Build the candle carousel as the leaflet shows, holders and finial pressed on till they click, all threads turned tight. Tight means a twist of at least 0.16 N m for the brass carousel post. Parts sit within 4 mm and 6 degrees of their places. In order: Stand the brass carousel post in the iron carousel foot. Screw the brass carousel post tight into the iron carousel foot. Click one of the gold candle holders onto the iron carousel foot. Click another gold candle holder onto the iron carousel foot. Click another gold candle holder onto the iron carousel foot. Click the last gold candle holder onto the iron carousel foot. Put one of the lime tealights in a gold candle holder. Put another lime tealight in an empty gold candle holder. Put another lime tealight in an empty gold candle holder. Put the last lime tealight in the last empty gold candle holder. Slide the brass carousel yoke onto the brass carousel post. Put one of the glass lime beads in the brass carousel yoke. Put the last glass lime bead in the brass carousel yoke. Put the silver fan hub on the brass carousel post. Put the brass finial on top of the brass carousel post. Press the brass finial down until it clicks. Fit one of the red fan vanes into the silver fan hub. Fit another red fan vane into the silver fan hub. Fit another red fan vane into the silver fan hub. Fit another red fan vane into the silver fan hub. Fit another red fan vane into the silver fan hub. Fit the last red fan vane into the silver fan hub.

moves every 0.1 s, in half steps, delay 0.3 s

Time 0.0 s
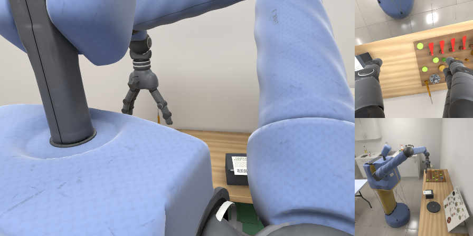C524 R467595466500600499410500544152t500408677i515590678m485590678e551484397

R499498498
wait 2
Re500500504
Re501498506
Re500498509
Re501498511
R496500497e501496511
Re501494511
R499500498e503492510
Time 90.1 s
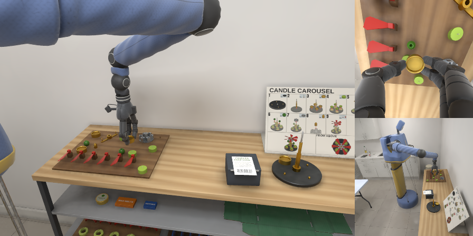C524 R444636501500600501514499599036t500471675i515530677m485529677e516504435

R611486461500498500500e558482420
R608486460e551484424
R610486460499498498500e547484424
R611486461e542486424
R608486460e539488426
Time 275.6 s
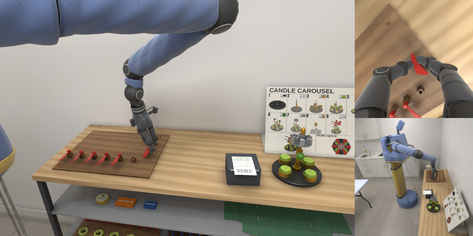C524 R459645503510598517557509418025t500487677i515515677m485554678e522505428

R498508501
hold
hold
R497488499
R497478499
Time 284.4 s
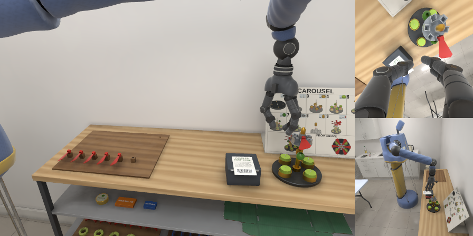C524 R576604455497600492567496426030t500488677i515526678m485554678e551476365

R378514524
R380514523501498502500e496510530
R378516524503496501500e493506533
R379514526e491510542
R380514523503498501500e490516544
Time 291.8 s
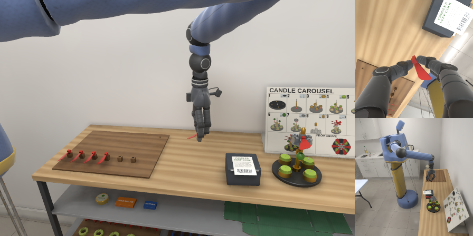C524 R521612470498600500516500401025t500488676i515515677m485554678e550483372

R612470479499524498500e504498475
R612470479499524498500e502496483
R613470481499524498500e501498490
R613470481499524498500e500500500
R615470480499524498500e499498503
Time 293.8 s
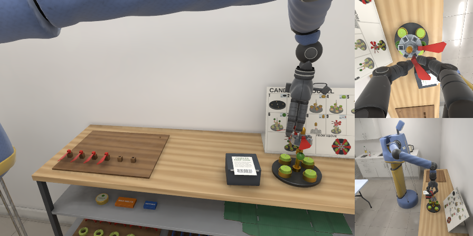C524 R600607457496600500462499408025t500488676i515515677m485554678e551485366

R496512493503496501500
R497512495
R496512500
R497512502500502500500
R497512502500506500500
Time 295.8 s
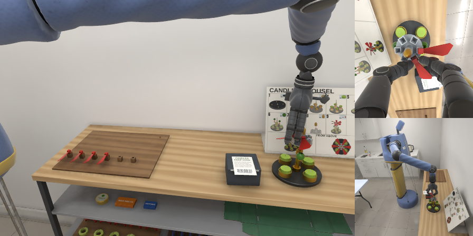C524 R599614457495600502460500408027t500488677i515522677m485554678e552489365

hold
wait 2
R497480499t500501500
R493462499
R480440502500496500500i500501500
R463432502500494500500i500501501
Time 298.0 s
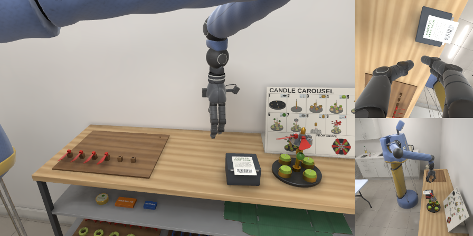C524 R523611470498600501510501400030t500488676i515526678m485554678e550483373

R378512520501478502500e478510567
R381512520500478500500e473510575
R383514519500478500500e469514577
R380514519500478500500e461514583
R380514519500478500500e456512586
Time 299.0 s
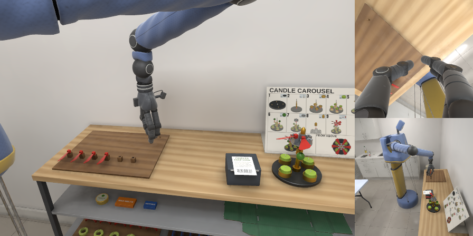C524 R458619481499600500550501414030t500488676i515526678m485554678e530488418

R382514518502480499500
R380514519502478499500
R387520519500478500500
R416538514500484500500
R445556508500490500500
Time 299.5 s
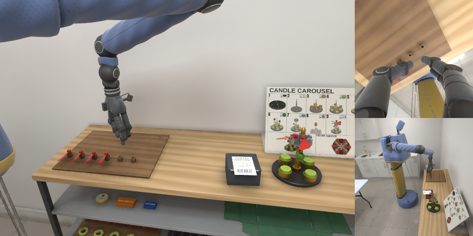C524 R426624486500600500567500426030t500488676i515526678m485554678e509492442

R476552502e478540514
R495536498e495524503
R499518498
hold
hold
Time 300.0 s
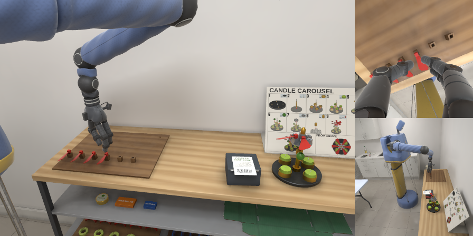C524 R410635489501600499575499434030t500488676i515526678m485554678e498501451

hold
hold
hold
R499498498
R499498498
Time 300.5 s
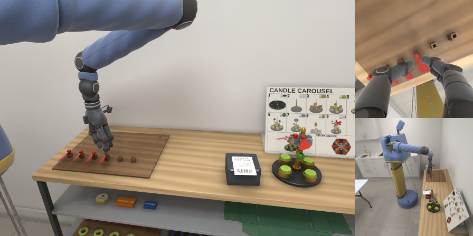C524 R410637489500600500575500434030t500488676i515526678m485554678e498502451

R499498498
hold
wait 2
R500512500
R501526502500502500500
R500534500
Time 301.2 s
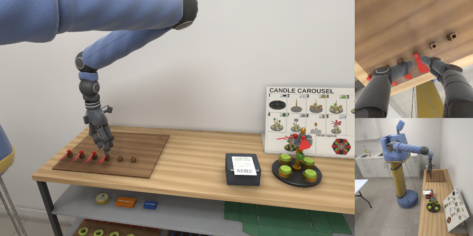C524 R410637489500600500575500434030t500488676i515526678m485554678e498502451

R500534500500502500500
R503530496
R502520492
R502508495
hold
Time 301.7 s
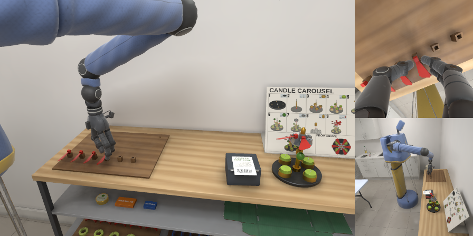C524 R411645489500600499574500433030t500488676i515526678m485554678e498508451

Rt500499501
R499498498
Ri500497501
Ri500495499
Rt500502500i500494499
Rt500502499i500494498
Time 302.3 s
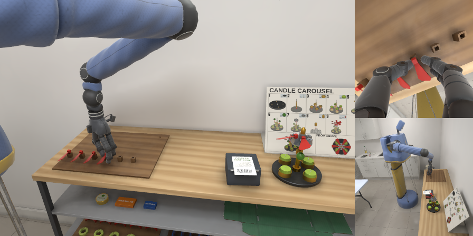C524 R411647488500600500574500433031t500487677i515526679m485554678e498509450

Rt500503498i500495499
Ri500495499
Rt500503498i500495499
Rt500502499i500495499
hold
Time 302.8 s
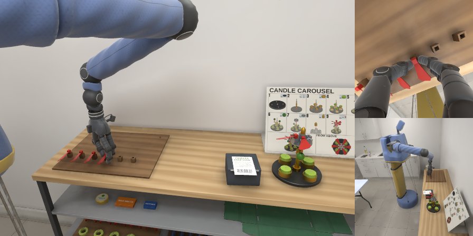C524 R411648488500600500574500433025t500488676i515518677m485554678e498509450

Rt500501500i500496499
Rt500501501
hold
Rt500502500
R497496499
R497484499
R500466500
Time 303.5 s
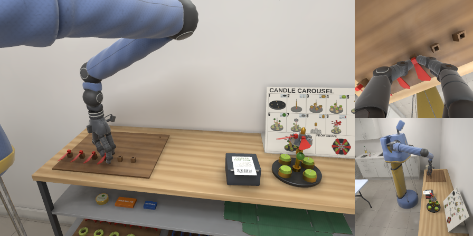C524 R411647488500600500574500433025t500487677i515515677m485554678e498509450

R508440498500504500500
R520424496500510500500
R557434491500520500500e551450460
R593456487500532500500
R608470484500538500500
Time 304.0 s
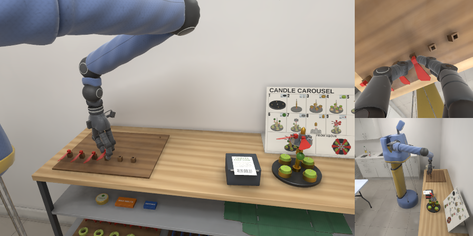C524 R413638488500600500572500431025t500487677i515515677m485554678e502502448

R612476484500538500500
R611476486500538500500
R611474486500538500500e569484414
R610474485500538500500
R609474483500538500500
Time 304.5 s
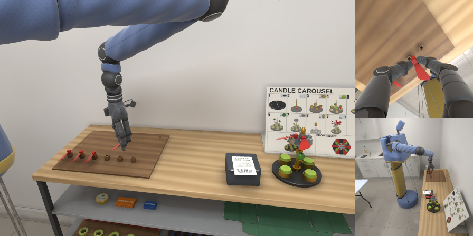C524 R440628484500600501548501412025t500487677i515515677m485554678e523495427

R612476484500540500500e553486414
R615474484500540500500e548482414
R613474485500538500500e539488421
R612474484500538500500e536494421
R612474484500538500500e533494423
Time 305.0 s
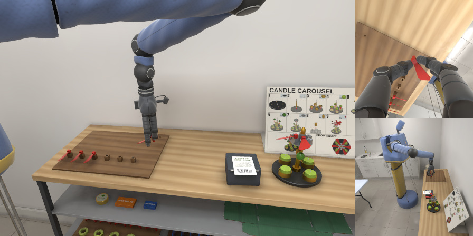C524 R472622481499600501512501401025t500487677i515515677m485554678e539490404

R612474484500538500500e528494427
R609476486500538500500e522492437
R610474485500540500500
R610476485500538500500
R614474483500538500500
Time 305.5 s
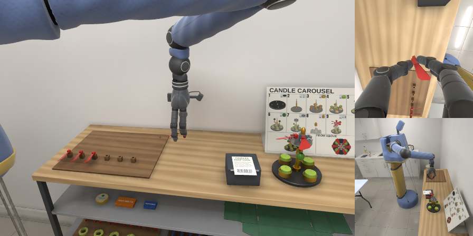C524 R504615477498600502475501403025t500487677i515515677m485554678e547487383

R613474485499538498500
R613472485499540498500e508496466
R609474486500538500500e505496472
R612472484500540500500e504494475
R609474483500540500500
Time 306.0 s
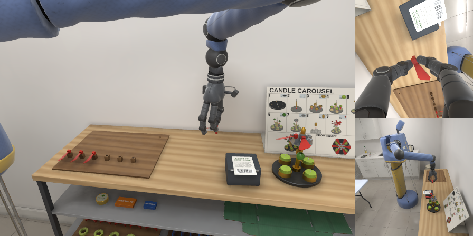C524 R535609473498600502442500419025t500487677i515515677m485554678e551487369

R613470485500538500500
R610476485499538498500
R609474486499538498500
R610474485500538500500e496486521
R612474484500538500500e492478532
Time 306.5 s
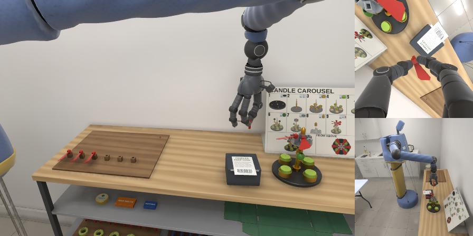C524 R567603469497600503416499445025t500487677i515515677m485554678e552486364

R605480487501536497500e492492539
R593496487499534498500
R560518489499522498500
R525538495501510497500
R503540498
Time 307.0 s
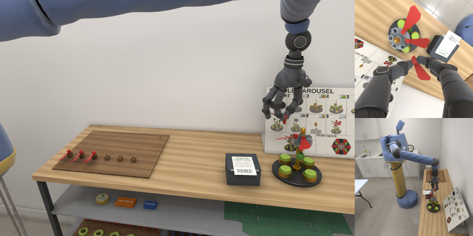C524 R598598465496600503402497479025t500487677i515515677m485554678e550483370

R497526499
R495510498
R495500498
hold
hold
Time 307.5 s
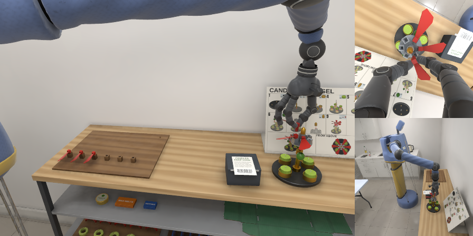C524 R605607465497600503401498486025t500487677i515515677m485554678e550488372

hold
hold
R495494498
hold
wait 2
R493502499502496499500
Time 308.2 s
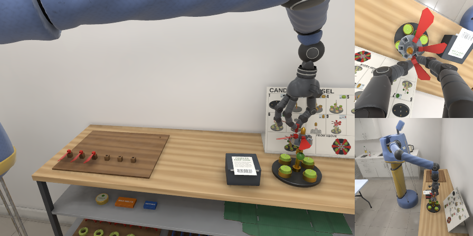C524 R604607465498600504401498486025t500487677i515515677m485554678e550488372

R491508500502492499500
R493512499
R496512500
R497512499502502499500
R497512499502504499500
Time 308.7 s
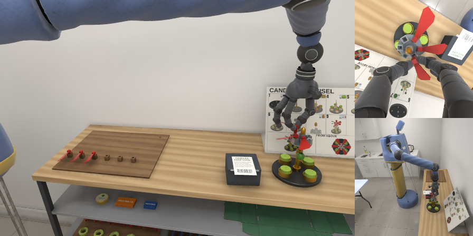C524 R604609465498600504402498483025t500487677i515515677m485554678e550489371

R498514497500506500500t500501499
R497512499500506500500t500501498
hold
R497498499
Rt500503499
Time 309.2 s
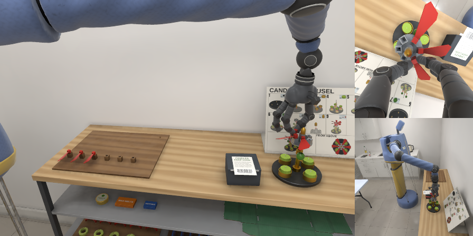C524 R604614465498600505401499486025t500487677i515515677m485554678e550491372

hold
Rt500504500i500503500
Rt500504500
Ri500503499
Rt500502500i500503499
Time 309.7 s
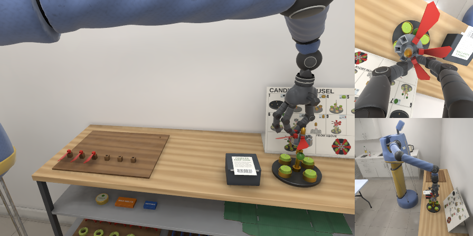C524 R604614465498600505401499487025t500488676i515516677m485554678e550492372

Rt500499500i500503499
Rt500497500i500503499
Rt500496501i500503500
Rt500497500i500505501
Rt500499500i500505501
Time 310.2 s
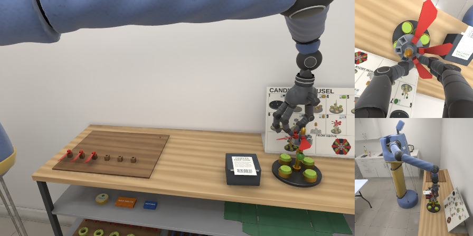C524 R604614465498600505401499487026t500489677i515521676m485554678e550492372

Rt500501500
Rt500501500
Rt500502500
hold
R496494497
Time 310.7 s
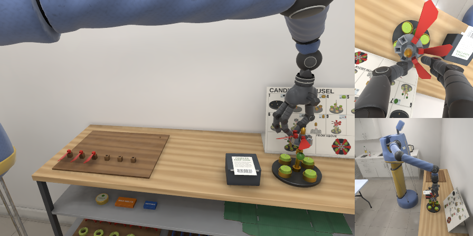C524 R604614465498600505401499487030t500488677i515526676m485554678e550492372

R496480497t500499500
R493462499t500499500
R478440501500496500500
R456432504500488500500i500500501
R422458509499476498500e500472488
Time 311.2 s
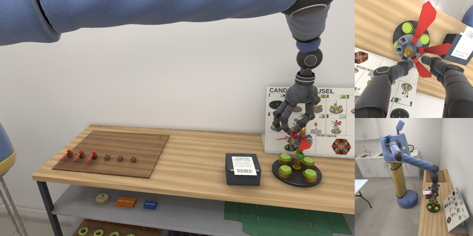C524 R604610465498600505401499487030t500488677i515527676m485554678e551490370

R393492513499468498500
R377508518499464498500i500500501
R377512518499462498500
R374514517498460501500
R377512513498462501500e497498515
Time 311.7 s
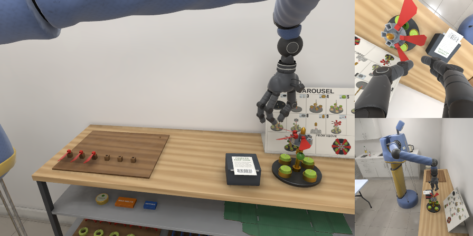C524 R582603468499600505407501464030t500488677i515527678m485554678e552484364

R375512514500462500500e496496521
R374512517500462500500
R376514516498462501500
R374512515498462501500
R378512515500462500500e491502542
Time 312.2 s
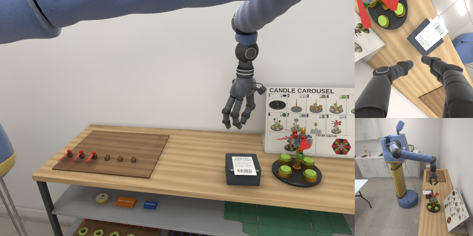C524 R549607472500600504426502433030t500488677i515527678m485554678e551483367

R376512516500462500500e489500547
R376512516500462500500e486502553
R378514515500462500500e481504561
R376512516500462500500
R375512514500462500500
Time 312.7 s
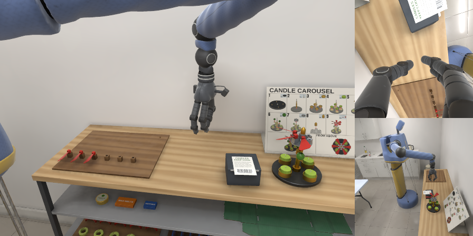C524 R515611476499600503455502411030t500488677i515527678m485554678e548482380

R378512515499462498500
R376512516497462499500e467506580
R376512516498462501500e462504580
R378512515500462500500e456508582
R378512515500464500500e453514581
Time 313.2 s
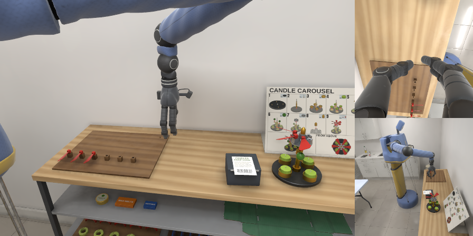C524 R482615481500600502490502401030t500488677i515527678m485554678e540483400

R378512515500464500500e446512585
R376512516500462500500
R376512516500462500500
R375514514500462500500
R375512514500462500500e421510585
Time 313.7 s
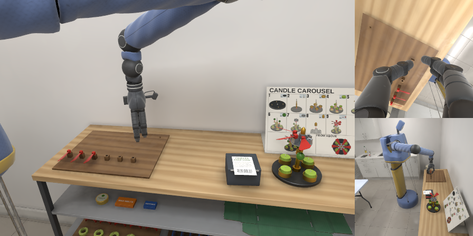C524 R448619485500600501526501403030t500488677i515527678m485554678e525485425

R376512516500462500500
R378512515500462500500
R377514513498462501500
R383518512499464498500
R410538511500472500500
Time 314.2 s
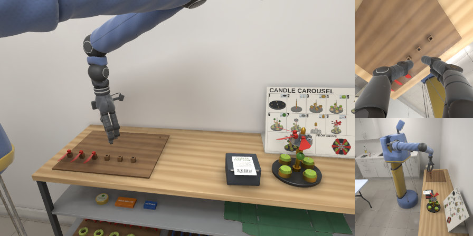C524 R415624489500600501559501419030t500488677i515527678m485554678e502489448

R442554507500482500500
R474552503e476536515
R493536499e493524504
R499516498
hold
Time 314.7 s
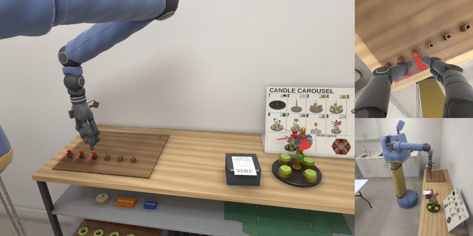C524 R395635492501600499575499434030t500488677i515527678m485554678e484497461

hold
R497498499
hold
hold
R499500498
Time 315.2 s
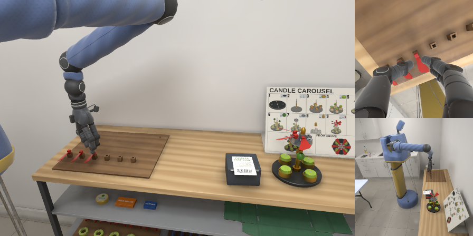C524 R395637492500600500575500434030t500488677i515527678m485554678e484499461

R499500498
hold
hold
R498512501
R500526500500502500500
R500534500
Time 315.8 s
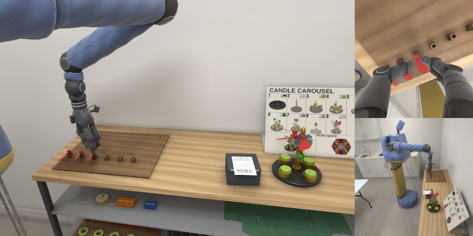C524 R395637492500600500575500434030t500488677i515527678m485554678e484499461

R500534500
R502528495500502500500
R505520493
hold
hold
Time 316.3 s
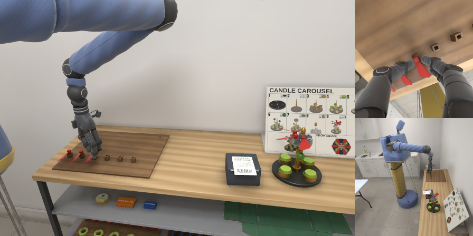C524 R396645492500600499574499433030t500488677i515527678m485554678e483505461

Rt500501499
Rt500502499
Rt500503499i500497501
Rt500503499i500495500
Rt500503499i500495499
Ri500494499
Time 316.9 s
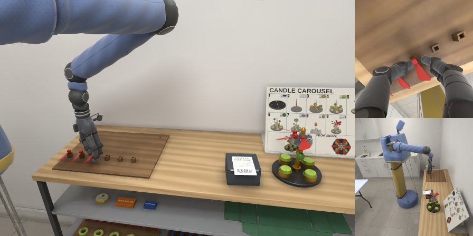C524 R396647491500600500574500432030t500488677i515526678m485554678e484506460

Rt500503500i500494499
Ri500495499
Rt500502500i500495499
Ri500495499
R499500498t500501499i500495499
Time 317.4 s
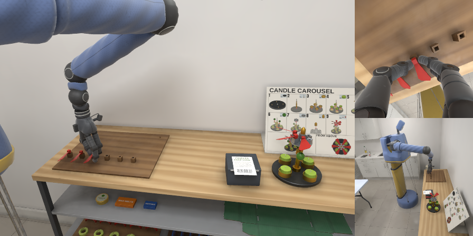C524 R396647491500600500574500433025t500488677i515518677m485554678e484506460

Ri500494498
Rt500500498
hold
hold
Rt500503499
Rt500504500
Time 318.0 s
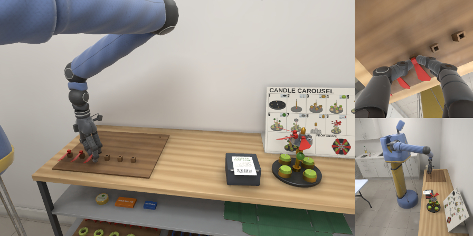C524 R397647491500600500574500432025t500487676i515514677m485554678e484506460

R496496500
hold
hold
hold
hold
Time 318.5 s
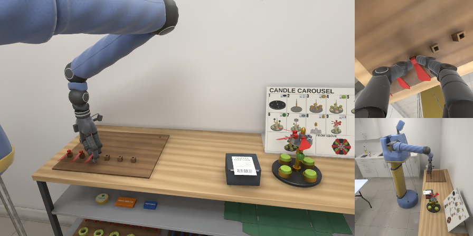C524 R396647491500600500574500432025t500487677i515514677m485554678e484506460

R497494499
R497482499
R499466498
R510440497500506500500
R528422493500514500500e537446480
R567434488500530500500e565452460
R600458486500544500500
